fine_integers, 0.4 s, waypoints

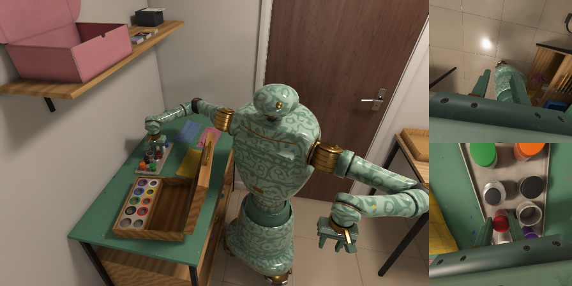R 251 -617 826, -2 0 -100, 50 -86 -1, 31. L 344 369 948, 0 0 -100, 37 -93 0, 41. Base. Camera 944 355 1750, -63 -50 -60, -61 79 -2
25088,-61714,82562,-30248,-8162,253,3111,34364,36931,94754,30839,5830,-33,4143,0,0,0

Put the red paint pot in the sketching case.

25132,-61721,84523,-30250,-8161,242,0,34390,36940,94741,30839,5830,-38,4143,1,2,0
